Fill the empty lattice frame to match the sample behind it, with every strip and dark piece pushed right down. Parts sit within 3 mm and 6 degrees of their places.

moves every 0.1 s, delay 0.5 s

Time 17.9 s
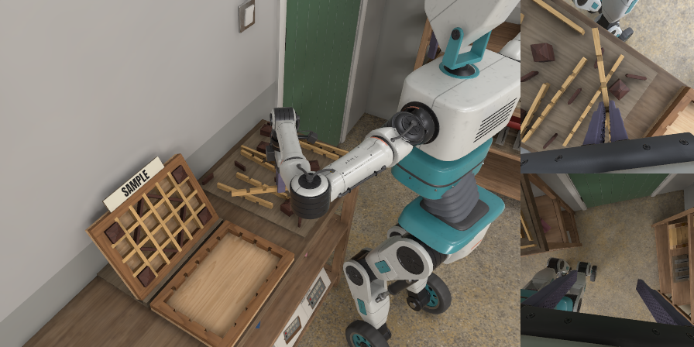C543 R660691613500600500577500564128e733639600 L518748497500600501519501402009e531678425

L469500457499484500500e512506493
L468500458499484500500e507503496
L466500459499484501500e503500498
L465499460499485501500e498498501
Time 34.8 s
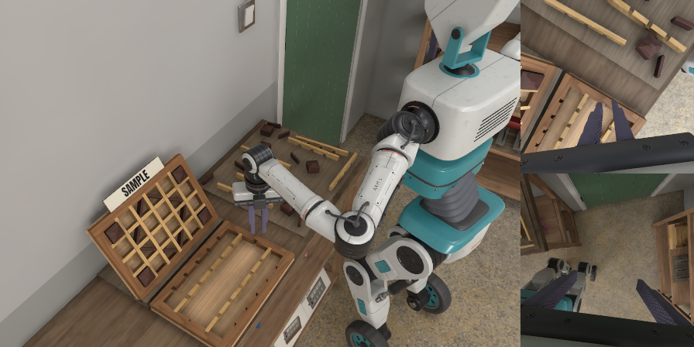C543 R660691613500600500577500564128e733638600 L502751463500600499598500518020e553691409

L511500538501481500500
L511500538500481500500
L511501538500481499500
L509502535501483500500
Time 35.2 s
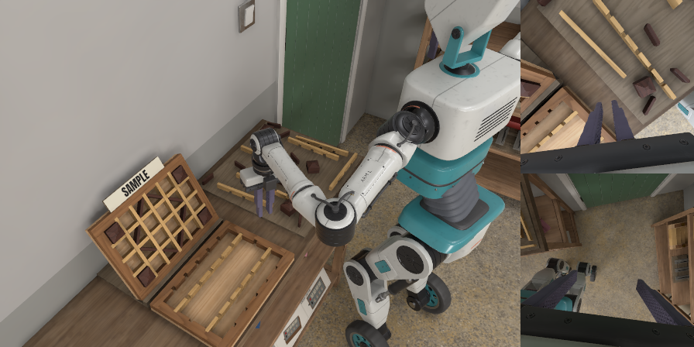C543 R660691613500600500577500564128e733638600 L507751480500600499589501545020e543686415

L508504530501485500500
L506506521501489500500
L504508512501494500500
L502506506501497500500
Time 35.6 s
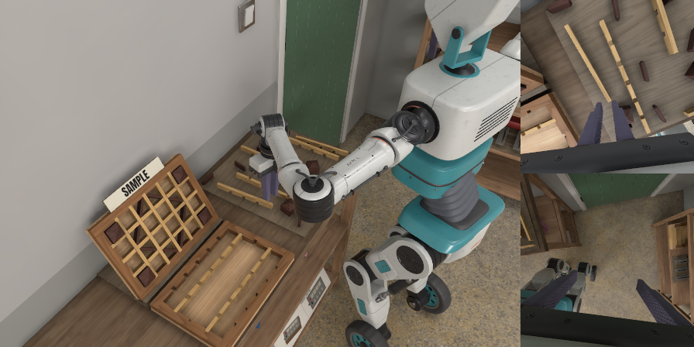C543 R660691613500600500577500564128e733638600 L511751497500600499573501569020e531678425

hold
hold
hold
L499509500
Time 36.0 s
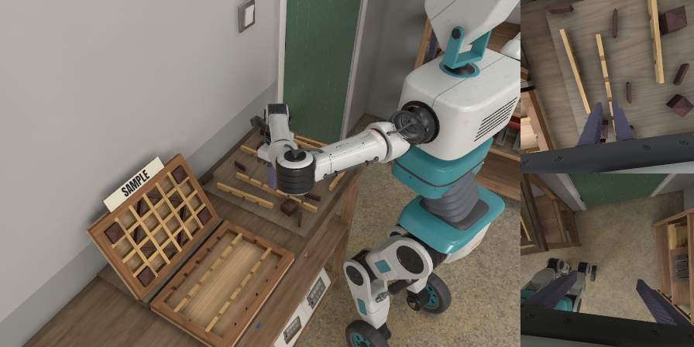C543 R660691613500600500577500564128e733638600 L515753510500600499556501583020e523671437

L499518500
L499519499
L500516499
L500511500e498506501
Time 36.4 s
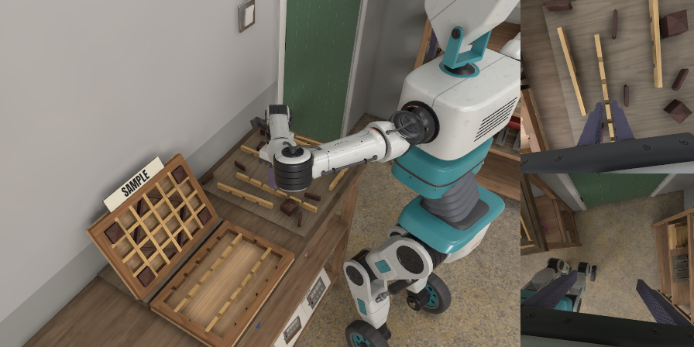C543 R660691613500600500577500564128e733638600 L515754511500600500553500585020e522670438

L500507500
hold
hold
L500500501
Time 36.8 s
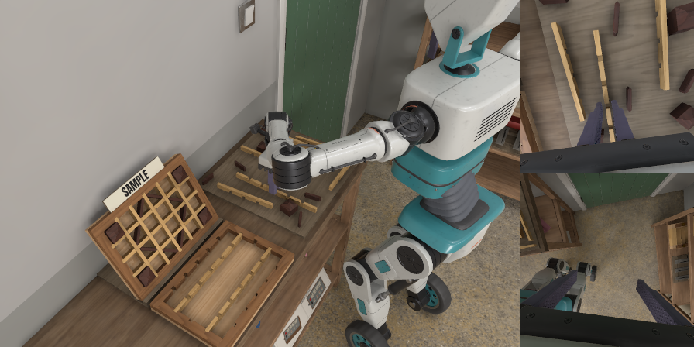C543 R660691613500600500577500564128e733638600 L515761511500600500553500585020e521671440

L500500500500500500480
hold
L500500500
hold
hold
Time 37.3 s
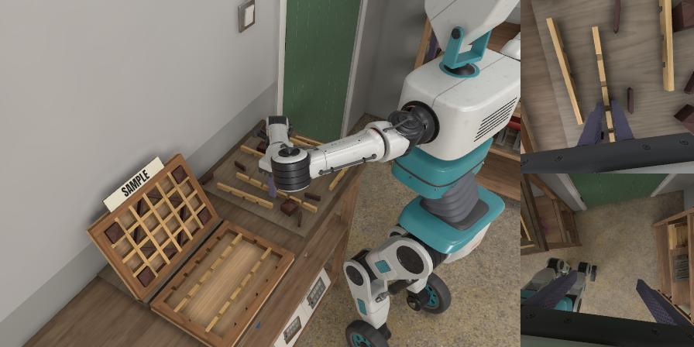C543 R660691613500600500577500564128e733638600 L515764511500600500553500585020e521673440

hold
hold
hold
L500490500
L500478499
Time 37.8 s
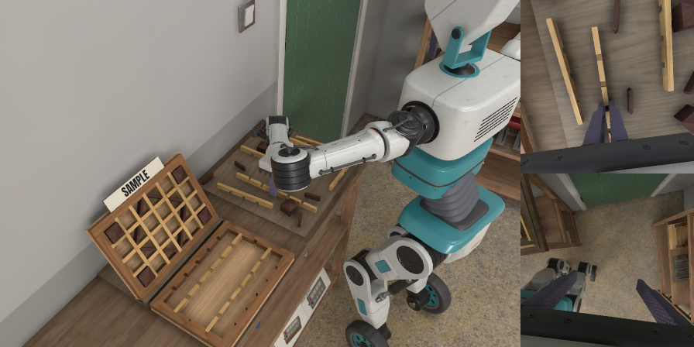C543 R660691613500600500577500564128e733638600 L515764511500600500553500585009e521672440

L499467497500502500500
L496463492500505500500
L492471481500510500500
L488484470499516499500
L485493465499518499500
L484497464499519500500
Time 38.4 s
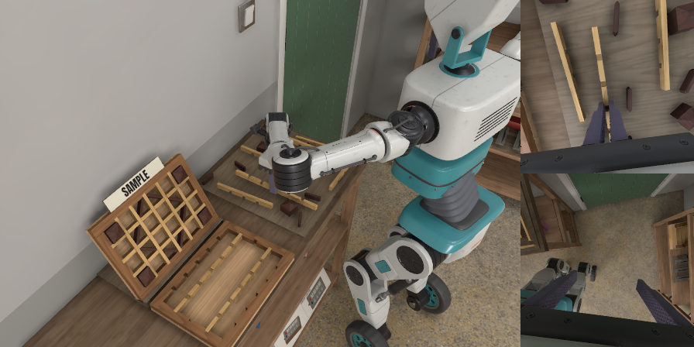C543 R660691613500600500577500564128e733638600 L515759511500600500553500585009e522672438

L484499465500519501500
L485500465500519500500e521514479
L485500465499519500500
L485500465499519501500
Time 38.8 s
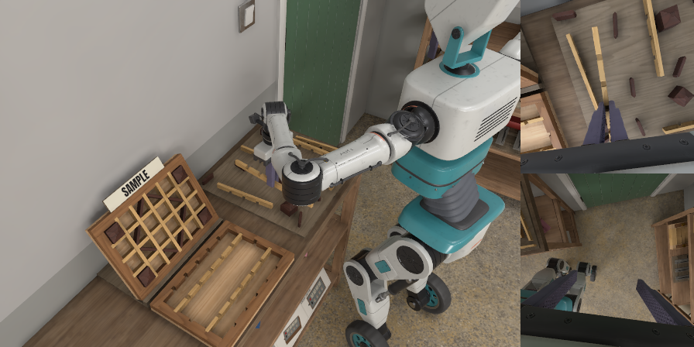C543 R660691613500600500577500564128e733638600 L512747503500600500566500576009e527674429

L485500464499519500500
L485500465500518500500
L485500465500519500500e515508490
L485500465499519501500e513507492
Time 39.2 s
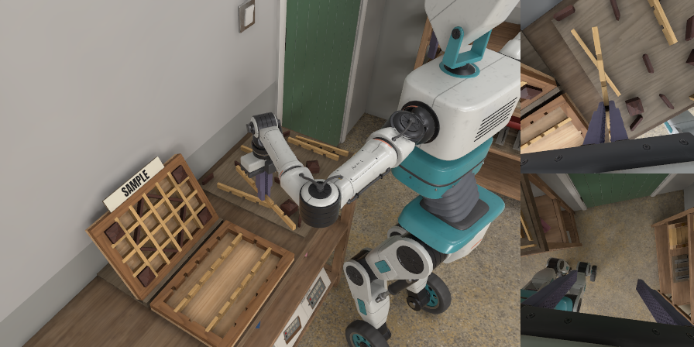C543 R660691613500600500577500564128e733638600 L505746487500600501584499554009e537680419

L484500465499519501500e512506493
L485500465499519500500
L485500465500519500500
L485500465500519500500
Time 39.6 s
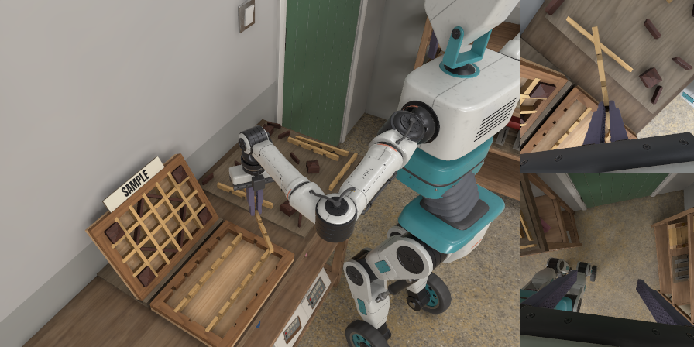C543 R660691613500600500577500564128e733638600 L499746472500600501596499528009e545684413

L485501465499519501500e505500497
L485502465499519501500e504502498
L485503464500519500500e502501499
L485506466500518500500e500499500
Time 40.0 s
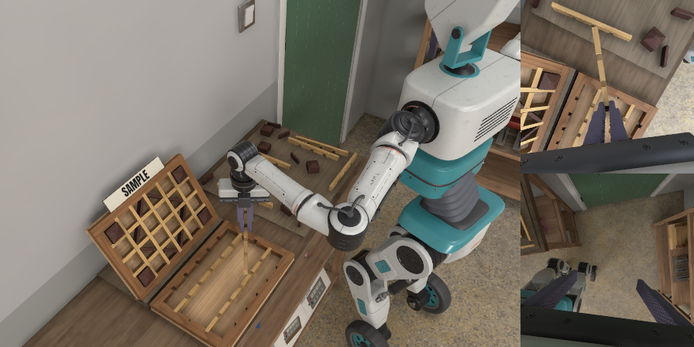C543 R660691613500600500577500564128e733638600 L492746456500600500600500500009e550686409

L487514471499516501500e499498500
L489520477499513501500e500499500
L494520486499507501500e498502501
L498516496
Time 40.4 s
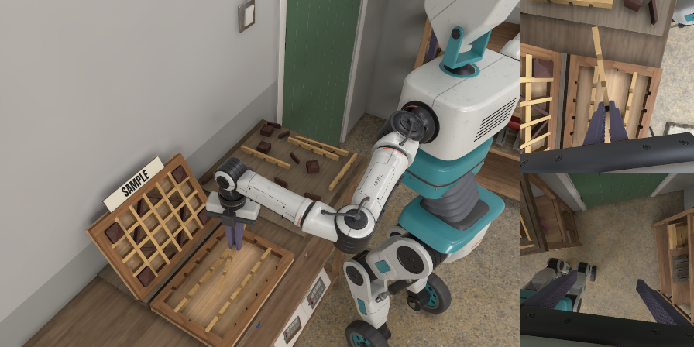C543 R660691613500600500577500564128e733638600 L486746441500600500596500471009e553686408

L500509500
L500503500500500500500
L500500500
hold
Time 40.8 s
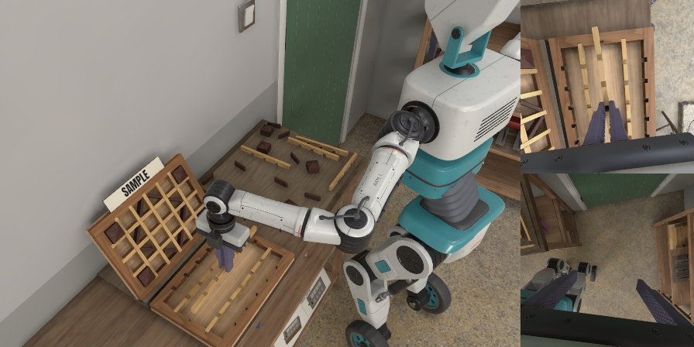C543 R660691613500600500577500564128e733638600 L480752428500600500586500449009e553686408

hold
L500502500
L500505500
L500506500
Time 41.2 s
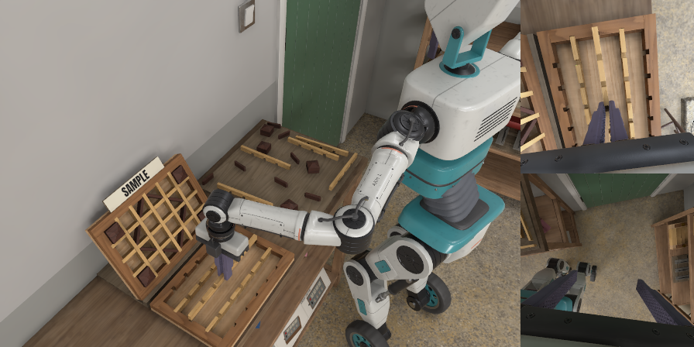C543 R660691613500600500577500564128e733638600 L480757426500600500585500448009e553687408

L500505500
L499503501
L499502501
L500502500
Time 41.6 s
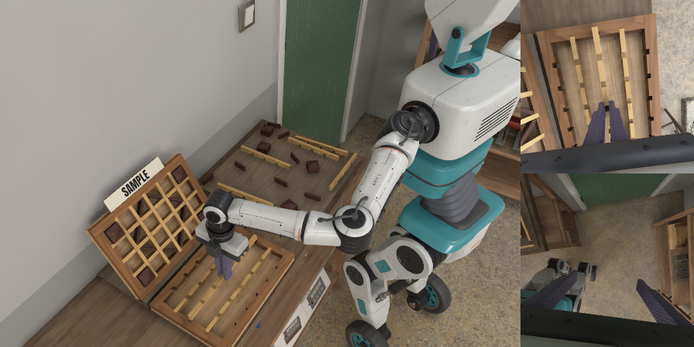C543 R660691613500600500577500564128e733638600 L480757427500600500585500448009e553687408

L501502499
hold
L501501500
L501502500
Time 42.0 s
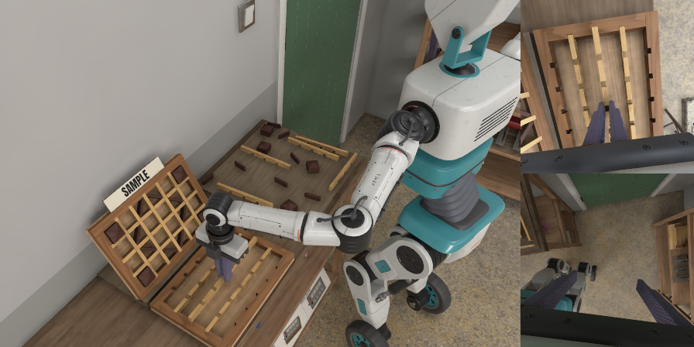C543 R660691613500600500577500564128e733638600 L480759427500600500585500447009e553686408

L500504500
L499505500
L500505500
L500505501
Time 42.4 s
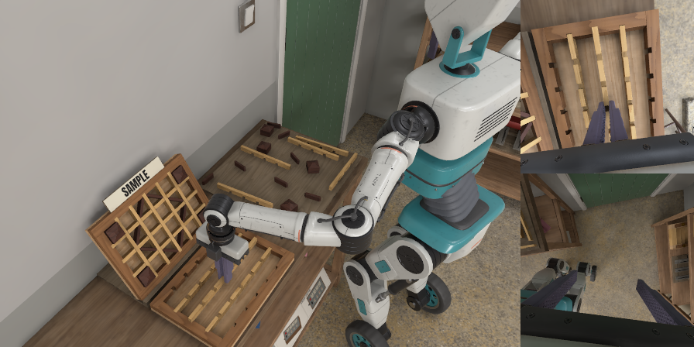C543 R660691613500600500577500564128e733638600 L480760426500600500585500448009e553687408

L500506500
L500505500
hold
hold
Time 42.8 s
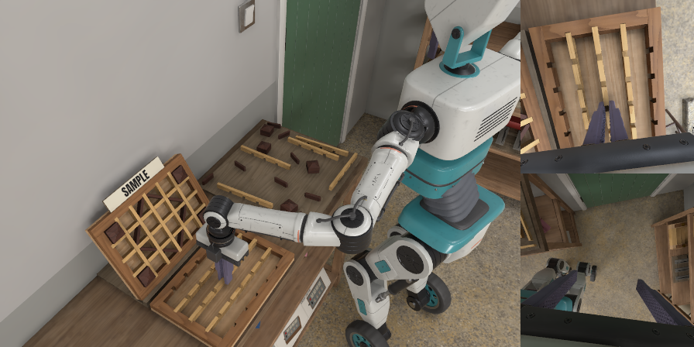C543 R660691613500600500577500564128e733638600 L480762426500600500585500448009e553687408

L500501500500500500511
L500500500
hold
hold
hold
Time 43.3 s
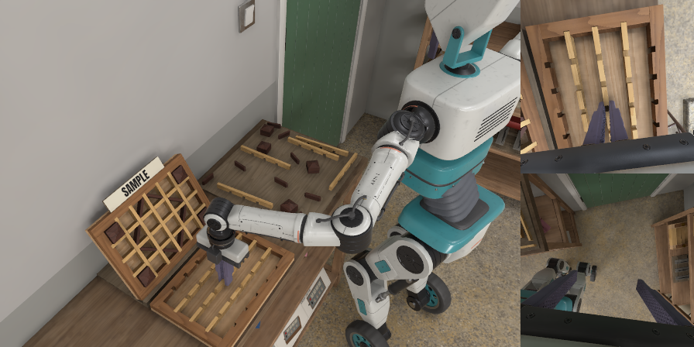C543 R660691613500600500577500564128e733638600 L480763427500600500585500448009e552687408

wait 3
L500489500e500502500
L500478502500501500500e502500499
L504474514500506500500e501498499
L508476528500511500500e499497500
L511483542500515500500e496498502
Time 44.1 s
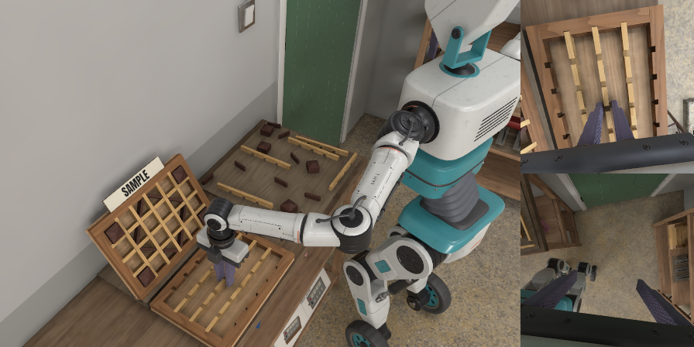C543 R660691613500600500577500564128e733638600 L480763427500600500585500448020e552687408

L514492550500518499500e491497505
L515498553500519499500e486496508
L515499554500519499500e486494508
L515500553500519500500e482492511
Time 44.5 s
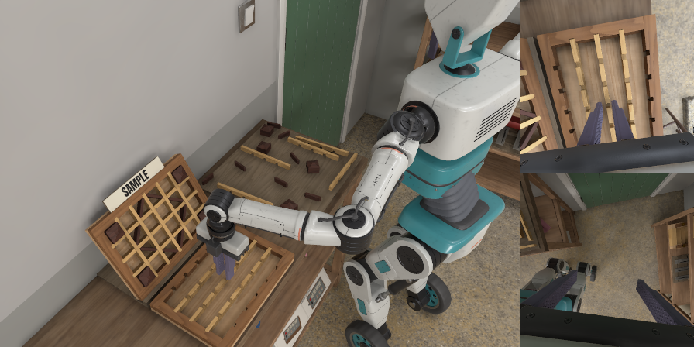C543 R660691613500600500577500564128e733638600 L481756429500600500583500444020e553686408

L514500553501519500500e480493514
L515501553501519499500
L514500554501520499500
L515500553501520500500
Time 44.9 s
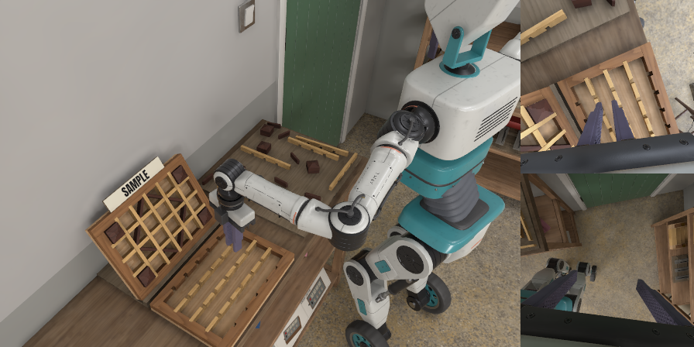C543 R660691613500600500577500564128e733638600 L486751450500600500566500425020e550685410

L515499553501519500500
L515500553500519500500
L514500553500519500500
L515500553501519499500
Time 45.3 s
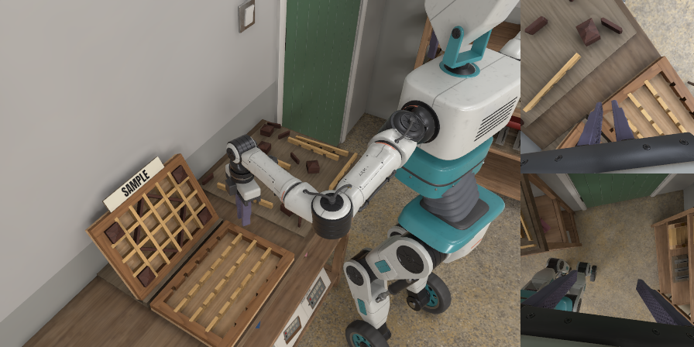C543 R660691613500600500577500564128e733638600 L492751473499600500542500409020e541681416

L514500553501520499500
L514500553501520500500
L514499553501519500500e484488549
L515499553501519500500e488486550
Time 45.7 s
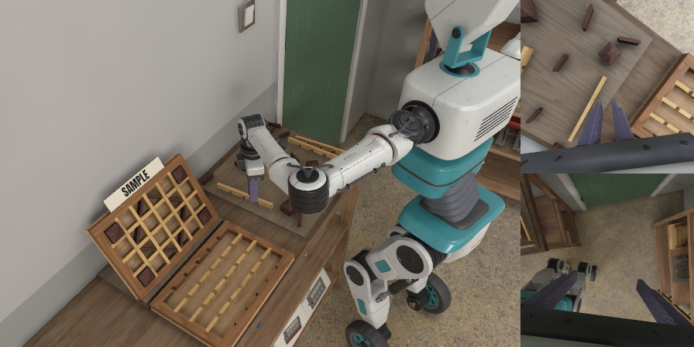C543 R660691613500600500577500564128e733638600 L498751496499600499513499401020e528675428

L514500553501519500500
L513502548501517500500
L511504540501514500500
L507506527501510500500
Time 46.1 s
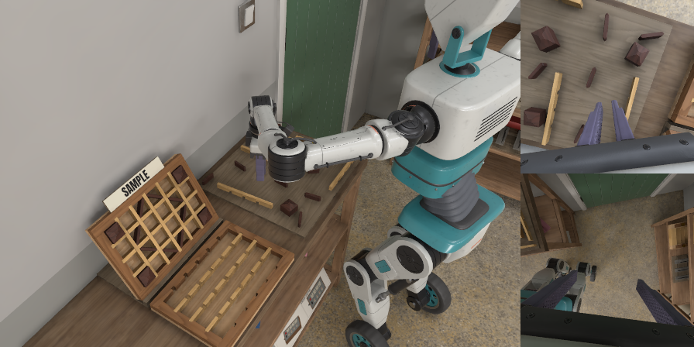C543 R660691613500600500577500564128e733638600 L504751520500600499483499401020e518669448

L504508516501506500500
L501506507
L500502502
hold
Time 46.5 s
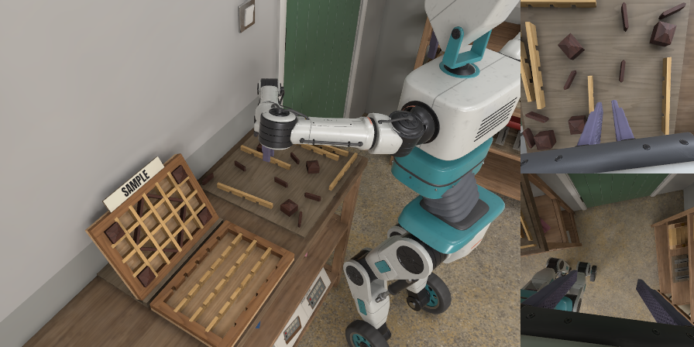C543 R660691613500600500577500564128e733638600 L510751542500600500457500410020e513665470

hold
L500509499
L500518499
L500520500
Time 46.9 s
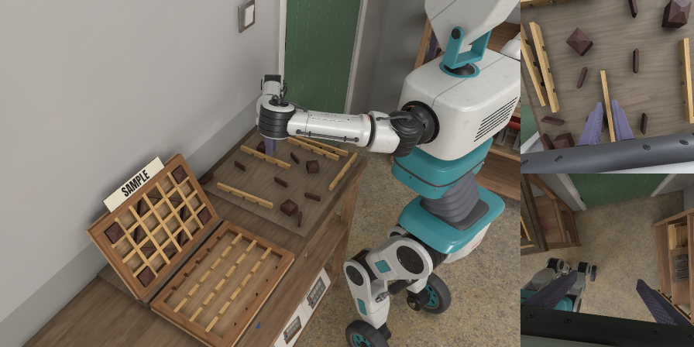C543 R660691613500600500577500564128e733638600 L512754551500600500448500415020e513666478

L500516500
L500511500
L500508500
hold
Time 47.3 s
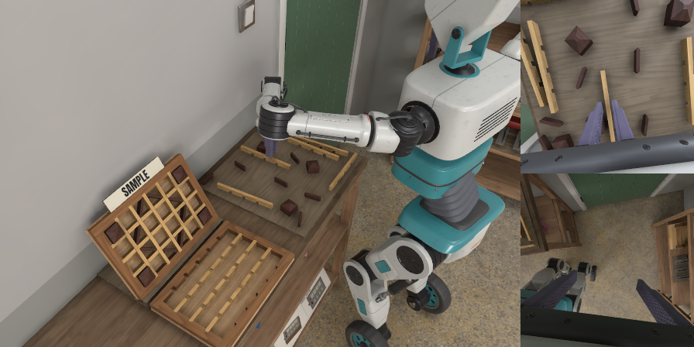C543 R660691613500600500577500564128e733638600 L512757550500600500448500415020e513667478

hold
L500500500500501500480
hold
hold
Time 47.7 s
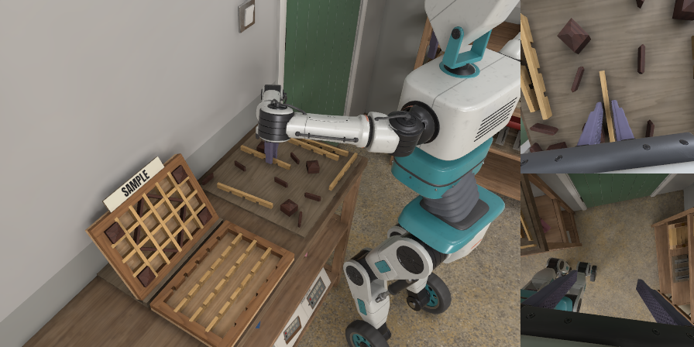C543 R660691613500600500577500564128e733638600 L512763551500600500448500415020e513670480

hold
hold
hold
L500489500
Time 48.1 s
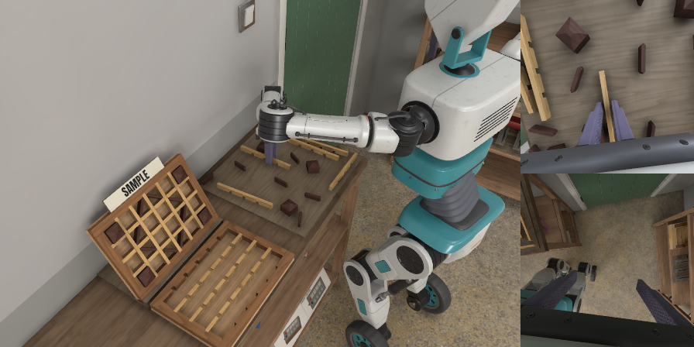C543 R660691613500600500577500564128e733638600 L512764551500600500447500415019e513670480

L500478498500499500500
L500473490500494500500
L500475480500489500500e501486478
L500481472500484500500e501492471
L500489468499482500500e502498468
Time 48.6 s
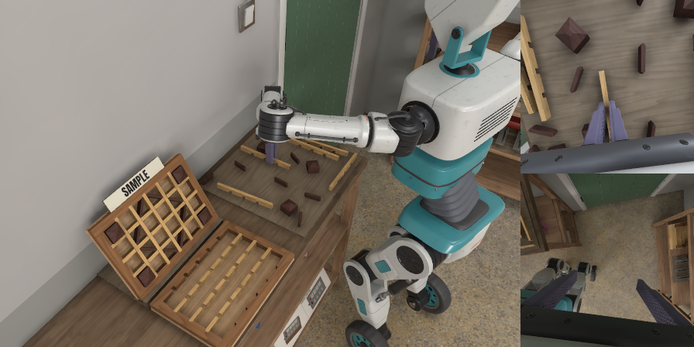C543 R660691613500600500577500564128e733638600 L512763551500600500447500415009e513670480

L499495467499481499500
L498497467499481499500
L498498467500481500500
L497500467500481500500
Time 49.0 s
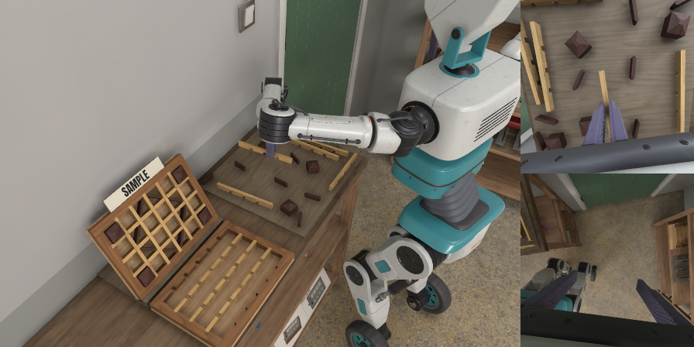C543 R660691613500600500577500564128e733638600 L512752545499600501457501410009e513666473

L497500467499481500500
L496500468499481500500
L496500468500481500500
L495500468500481500500
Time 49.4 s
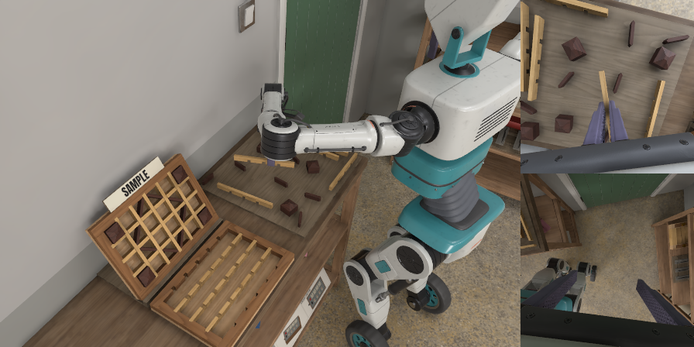C543 R660691613500600500577500564128e733638600 L512750530500600500485500401009e515666459

L495500468499482500500
L494500468499482500500
L493500469500481500500
L493500469500481500500
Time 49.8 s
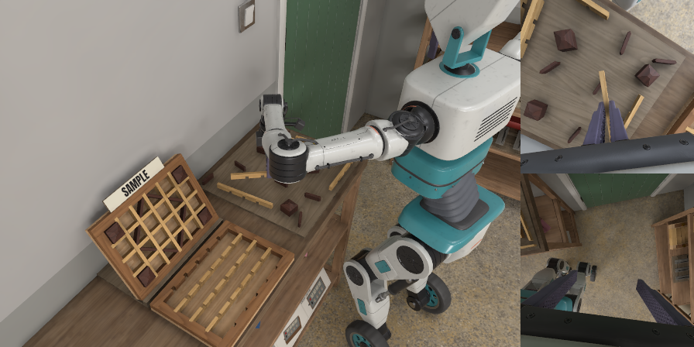C543 R660691613500600500577500564128e733638600 L511750516500600500514500401009e519669444

L493500469499481500500
L492500469499481500500
L491500469500481500500e520513481
L491500470500481500500e519513483
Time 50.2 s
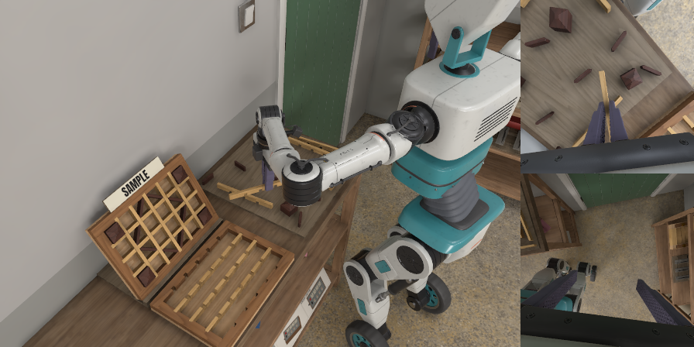C543 R660691613500600500577500564128e733638600 L508750502499600500542501409009e526674431

L490501470500481500500e518510485
L490501470499481500500e517507486
L489500470499481500500e515507489
L488499470500481500500e514506491
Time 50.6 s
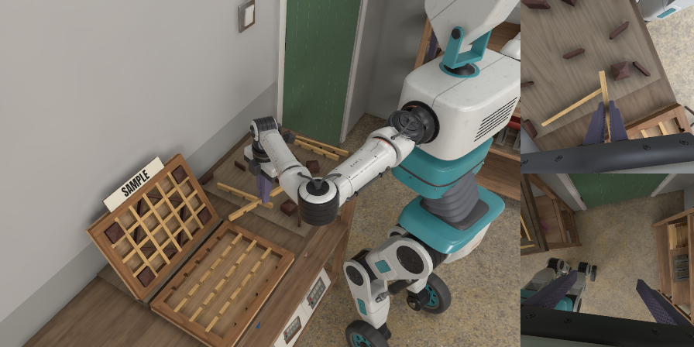C543 R660691613500600500577500564128e733638600 L505750488500600500566500425009e535678421

L488500471500482500500e513506492
L488500471499482500500e512507493
L487500471499481500500
L486500471500481500500
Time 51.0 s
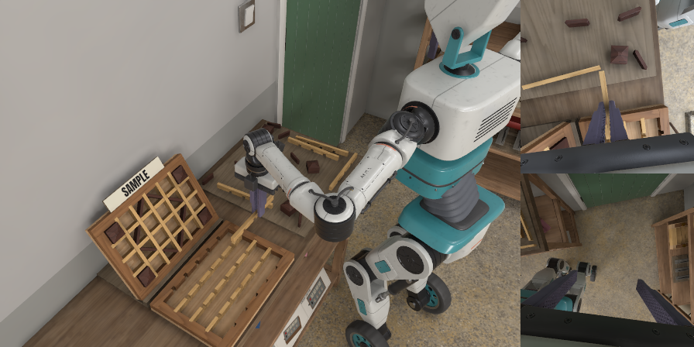C543 R660691613500600500577500564128e733639600 L501750475500600500585500447009e543683414

L486500472500481500500
L486500472499481501500
L485500472499481501500e504502498
L484500472500481500500e503504499
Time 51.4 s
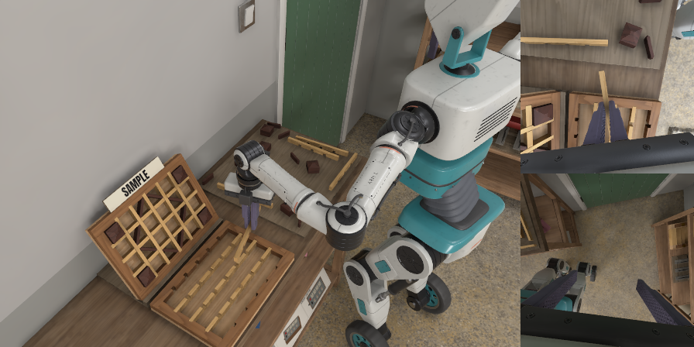C543 R660691613500600500577500564128e733638600 L496750462500600500596500473009e549686410

L483500472500481500500e499502501
L483500473499482500500e499501501
L483500473499482501500
L482500473499481501500
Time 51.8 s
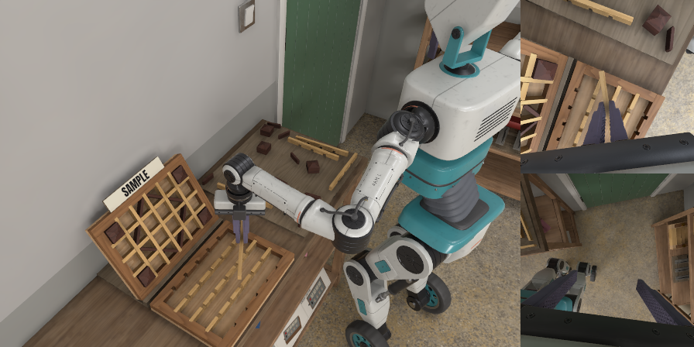C543 R660691613500600500577500564128e733638600 L490750449500600500600500502009e552687408

L481500473500481500500
L481500474500481500500
L480500474499481501500e489499507
L480501474499481501500
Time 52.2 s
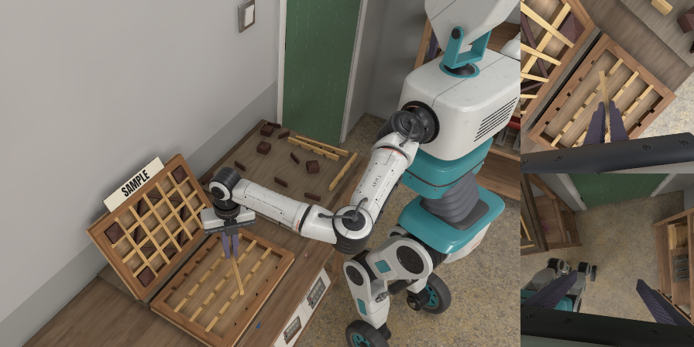C543 R660691613500600500577500564128e733638600 L483750437500600500595499530009e552688409

L479502474499481500500
L479504474499482500500
L480508477499484501500
L483511481499486501500
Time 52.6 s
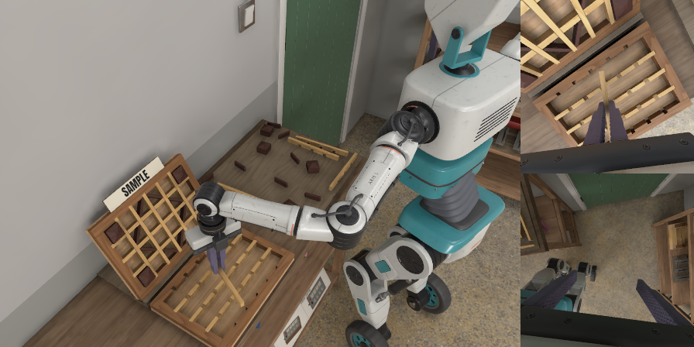C543 R660691613500600500577500564128e733638600 L475750425500600501582499557009e549686410

L488512487499490501500
L493512493500495501500
L497508496500498501500
hold
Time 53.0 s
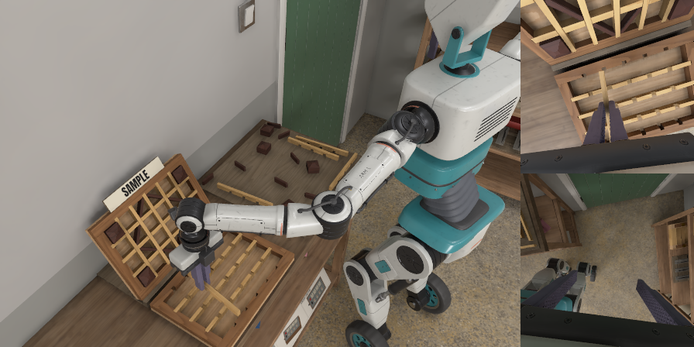C543 R660691613500600500577500564128e733638600 L466751414501600501563499578009e542683415

L500500500
hold
hold
L500502500
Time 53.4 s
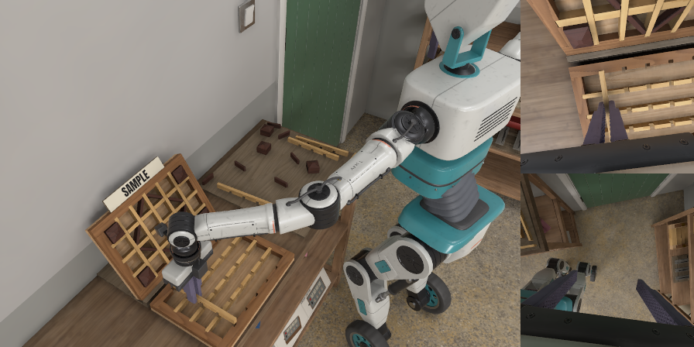C543 R660691613500600500577500564128e733638600 L462756409500600500553500585009e536681420

L500505500
L500505500
L500505500
L500504500
L499502499
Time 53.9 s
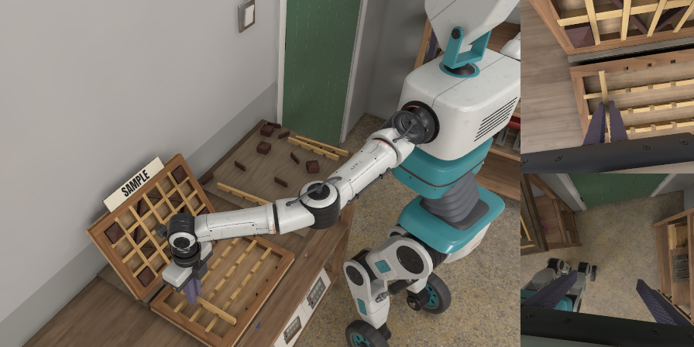C543 R660691613500600500577500564128e733638600 L461757409499600500553500585009e536681420

L500501500
L501502501
hold
L501501501
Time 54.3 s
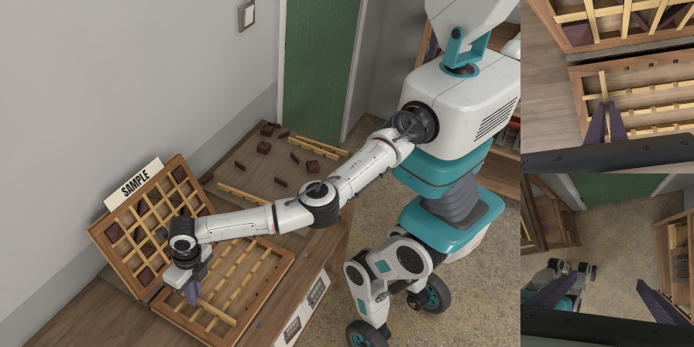C543 R660691613500600500577500564128e733638600 L461759409499600500553500585009e535680421

L500502500
L500503500
L499503500
L499502500
